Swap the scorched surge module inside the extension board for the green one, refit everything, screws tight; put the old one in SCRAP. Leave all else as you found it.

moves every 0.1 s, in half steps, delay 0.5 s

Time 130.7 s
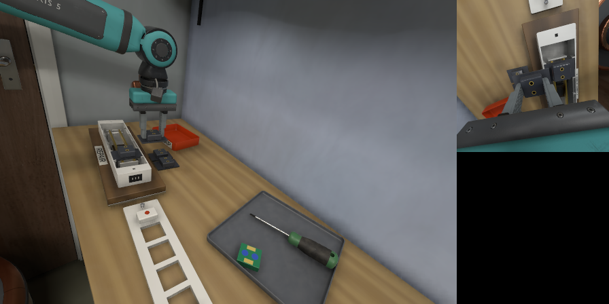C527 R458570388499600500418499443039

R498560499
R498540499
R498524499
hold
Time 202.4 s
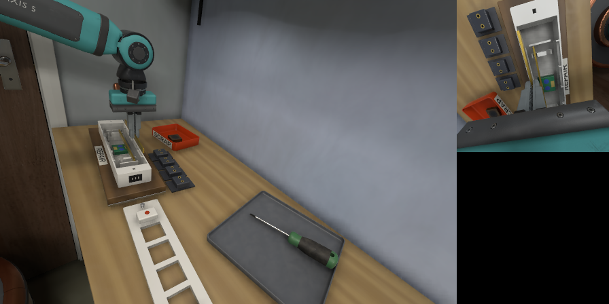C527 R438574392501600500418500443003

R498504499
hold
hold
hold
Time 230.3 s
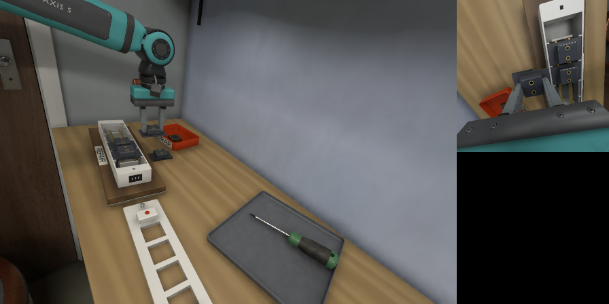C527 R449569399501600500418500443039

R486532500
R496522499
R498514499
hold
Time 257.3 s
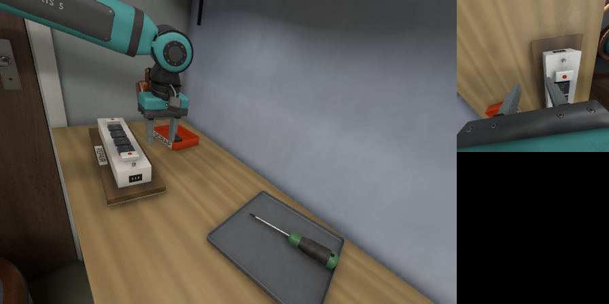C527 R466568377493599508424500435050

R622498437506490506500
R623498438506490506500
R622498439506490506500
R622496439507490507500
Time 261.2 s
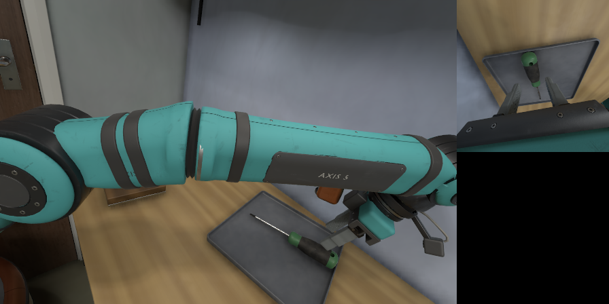C527 R567583327469593521443500418050

R497516502
hold
R498500501
hold
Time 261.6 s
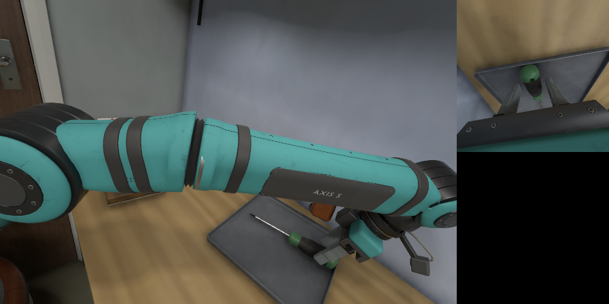C527 R567593326469593522442500418050

hold
hold
R498496501500500500497
R498496501500500500496
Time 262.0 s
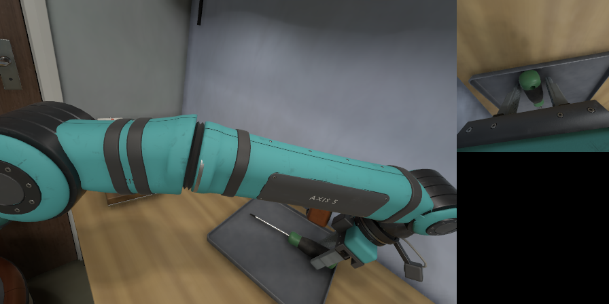C527 R567596327469593522442500418050

hold
R497496500500500500497
hold
R497496500499500498497
hold
R497498502500500500497
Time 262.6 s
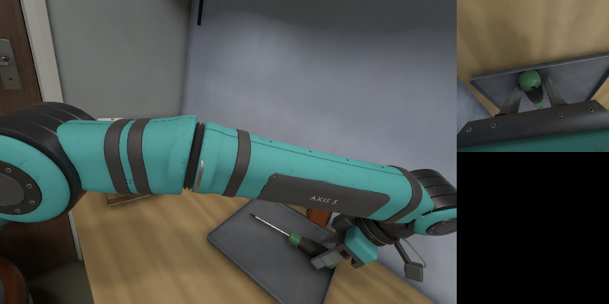C527 R567596327469593522442500418046

hold
R498498501500500500497
hold
hold
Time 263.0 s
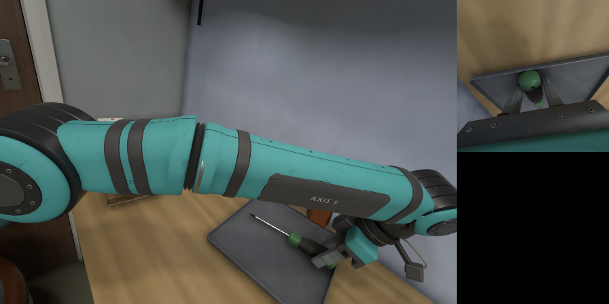C527 R567596326469593522442500418040

hold
hold
R497480502
R496460501
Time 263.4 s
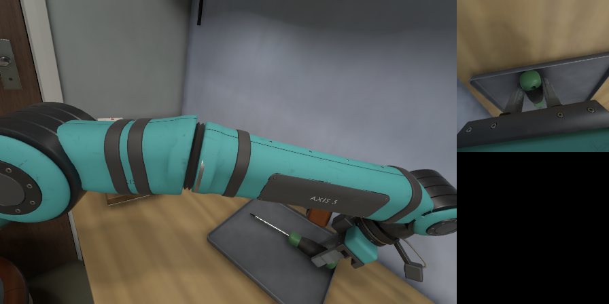C527 R567596327469593522442500418035

R490424500
R478400496499502498500
R448396493497506495500
R419410489493510490500
R391434485491512487500
R374454482489514486500
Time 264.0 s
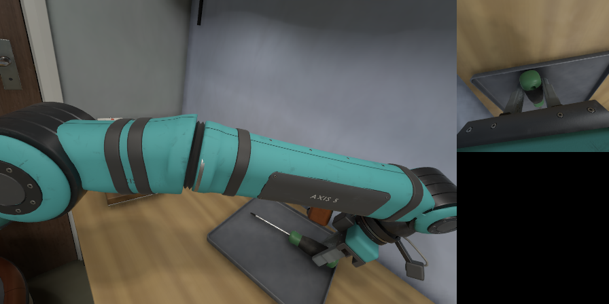C527 R567594327469593521442500418035

R366470480489514486500
R362476478487516484500
R358476478487516485500
R358476478487516485500
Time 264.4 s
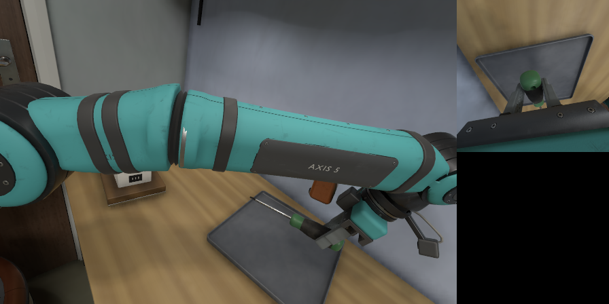C527 R561579326472594521440500420035

R356476478485516487500
R357476477485516487500
R357474477484516487500
R356474478485516486500
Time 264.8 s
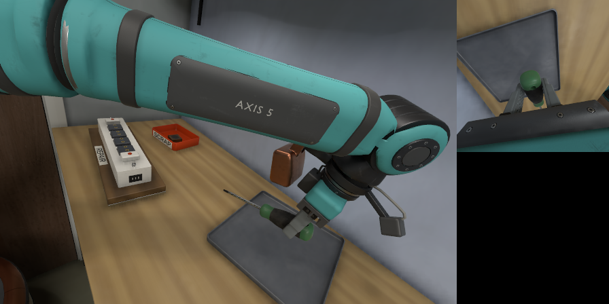C527 R543574323480597517435500424035

R357476479485516487500
R358478481485516487500
R363484494485514490500
R370494510488512493500
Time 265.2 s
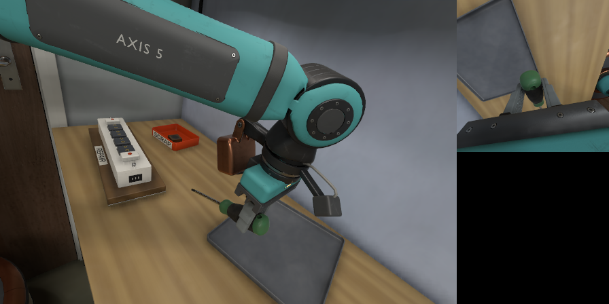C527 R518570319491599510427500431035

R398504526
R428512534496504499500
R462510527
R481506516
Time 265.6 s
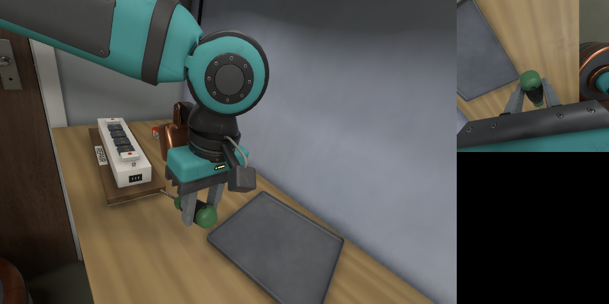C527 R498567315499600503422501438035

R494500505500500500500
R497498500
hold
hold
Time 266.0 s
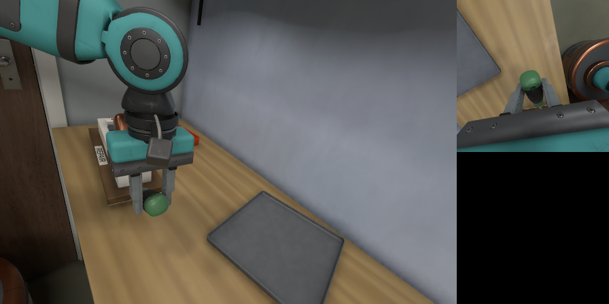C527 R477567318503600496418500443035

hold
hold
R498498499
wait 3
R498496499
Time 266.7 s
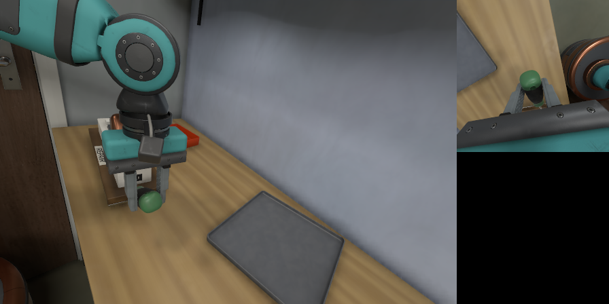C527 R475568320503600495418500443035

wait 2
R490496510
R484492523
R474474533503500500500
R471456538
R469440542504500501500
R466434545503500502500
R466436549505500503500
R463440553
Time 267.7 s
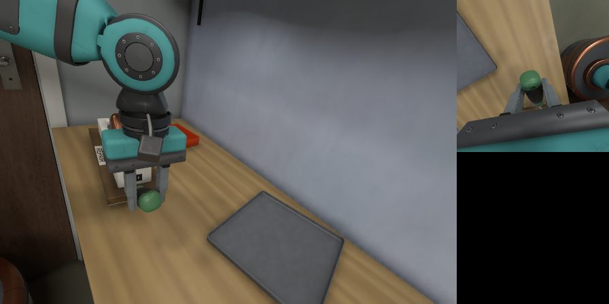C527 R474568321503600495418500443035

R461444553505500503500
R458450556503500502497
R456456560503500502496
R454462563503500502508
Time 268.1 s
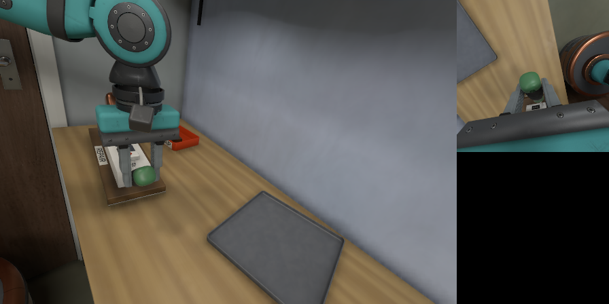C527 R470560327503600497418501443035

R455468561
R457474558
R461480553
R464486548
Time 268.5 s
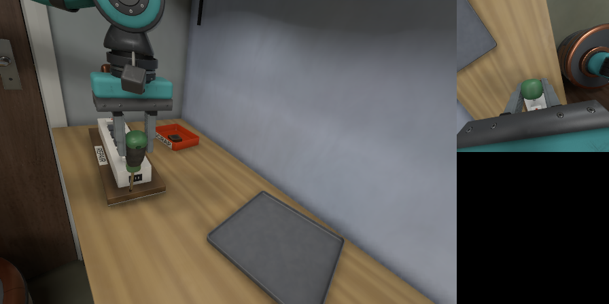C527 R464551336501600499418500443034

R471490538
R477492530
R481494523
R484496520
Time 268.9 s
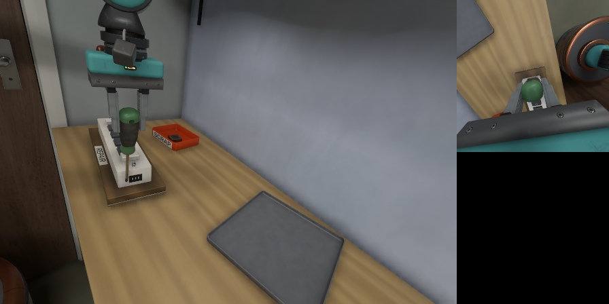C527 R457546346501600499418500443034

R487496515
hold
hold
R497498501503500502500
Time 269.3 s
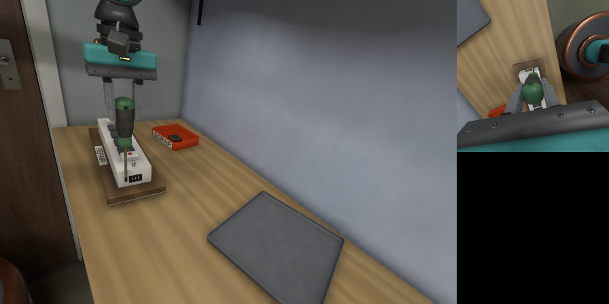C527 R452544353501600499418500443034

hold
hold
hold
R497498501502500501490
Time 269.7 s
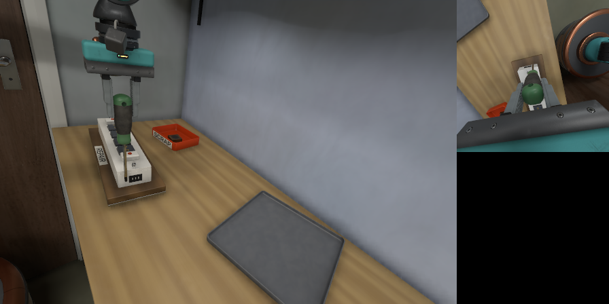C527 R450544355501600499418500443034

hold
hold
hold
hold
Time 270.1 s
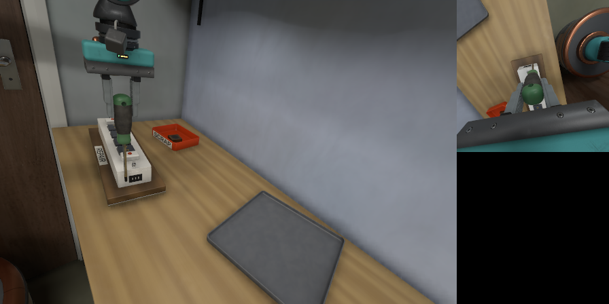C527 R450544355500600500418500443034

R499490497
R501480496
R501462496
R501448496
R500436497498500499500
R499430502498498499500
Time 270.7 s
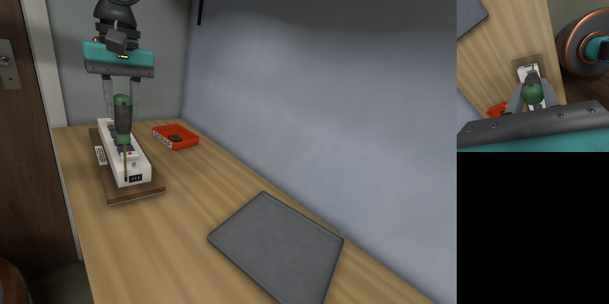C527 R450544355500600500418500443033

R502436518498488499500
R506446533500474500500
R510462541500446500500
R508472539500422500500
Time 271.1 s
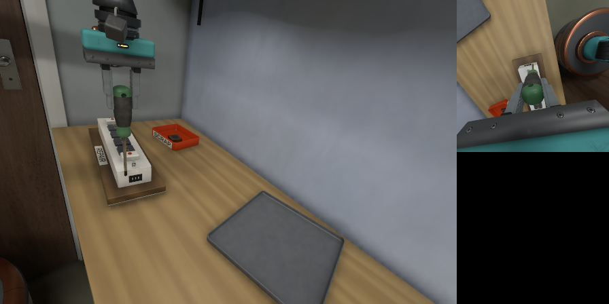C527 R450540355499600501418500443033

R504482525501406499500
R501488513502404499500
R499494503502418499500
R497496499500438500500
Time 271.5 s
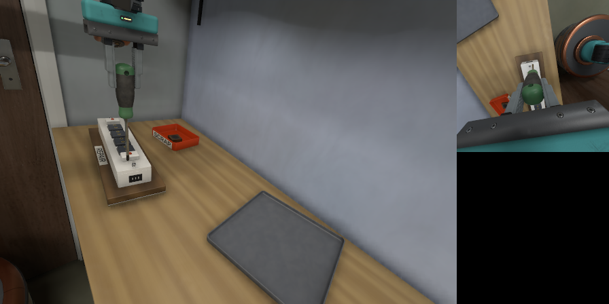C527 R451529358500600500423500436033

R497498499498464501500
R498498499
hold
hold
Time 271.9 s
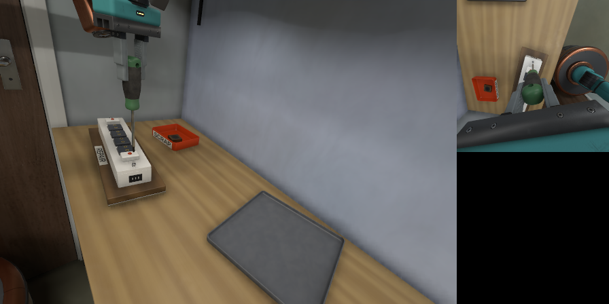C527 R452526362500600501463501407033

hold
hold
hold
hold
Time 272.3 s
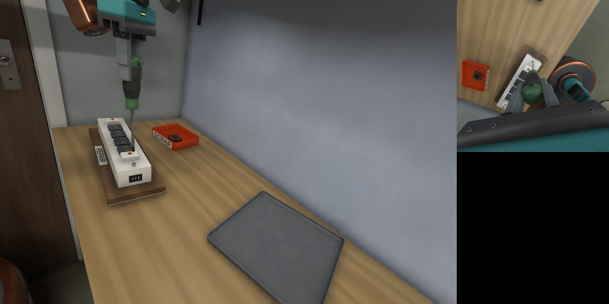C527 R452526362500600500484500401033

R498518498
R500536500500498498500
R500544500
R500538500
R498528498
R498522498502508500500
R498514498502546500500
R498508498502592500500
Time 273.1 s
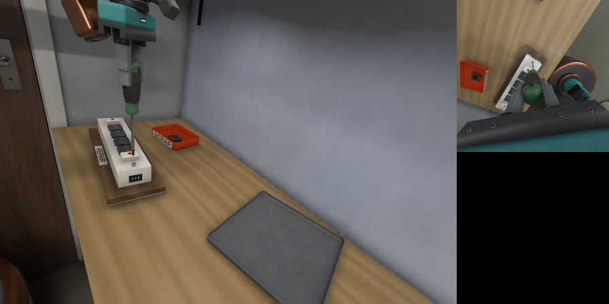C527 R452530362500600500484500401033

R498506500500628500500
R498504501500642500500
R500504500500646500500
R500504500501648501500
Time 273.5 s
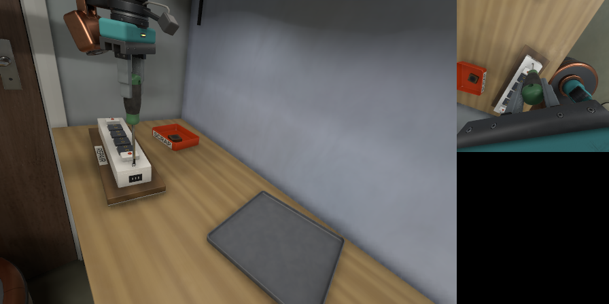C527 R452535362500600500483500401033

R498504499503648500500
R498504499501648498500
R498504500500648498500
R500504500500648500500
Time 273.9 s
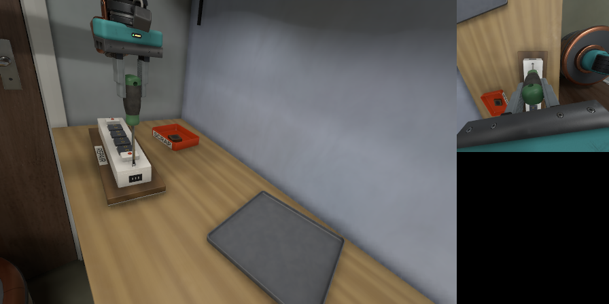C527 R452535362500600500432500426033

R500504500500650500500
R500504500500648500500
R497504500500648497500
R497504500501648499500
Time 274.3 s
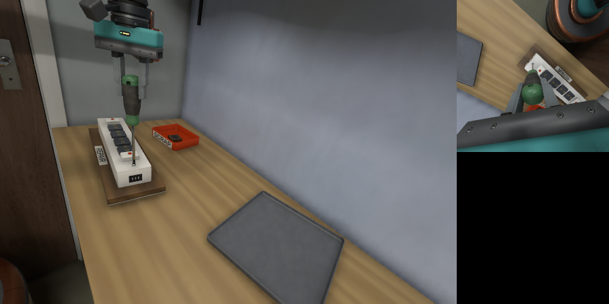C527 R452535362500600500401500510033

R498504499501648498500
R500504500500648500500
R500504500500648500500
R500504500500648500500
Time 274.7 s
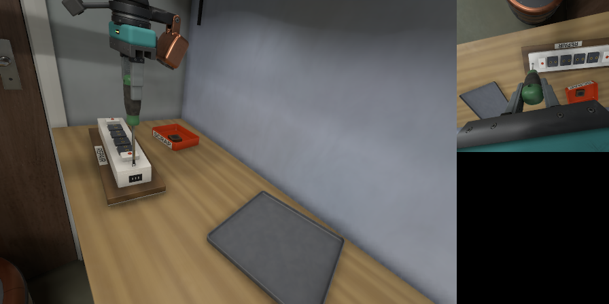C527 R452535362499600500441500581033

R500504500500648500500
R500504500500648500500
R500504500500650500500
R498504499500650500500
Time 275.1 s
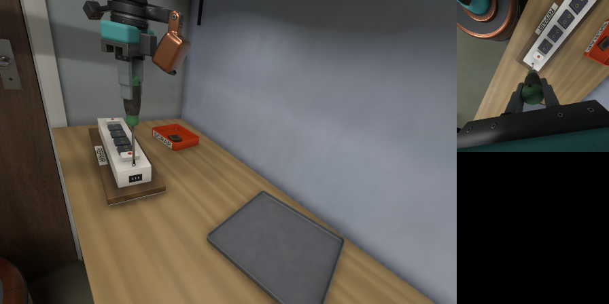C527 R452535362500600500520500598033

R498504499500648500500
R498504500500640500500
R498504500500602500500
hold
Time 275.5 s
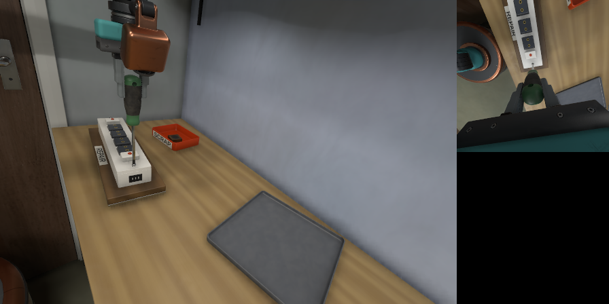C527 R452535362500600500586500552033

hold
hold
R499504498500502500500
hold
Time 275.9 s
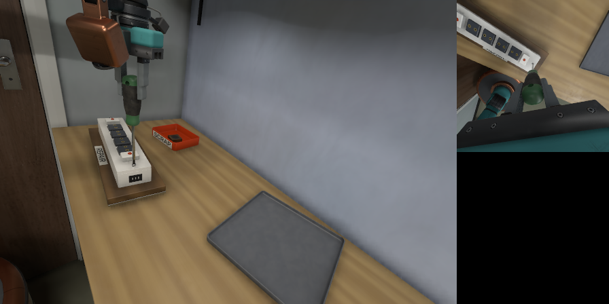C527 R452535362500600500596500473033

hold
hold
R500496500500490500500
R500488500500474500500
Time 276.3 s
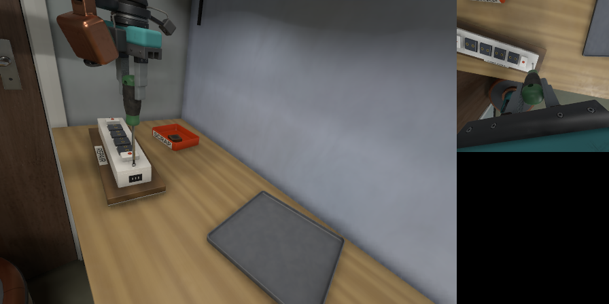C527 R452535362500600500591500458033

R500486500500436500500
R497486499499398498500
R496492499499370498500
R496496499500360498500
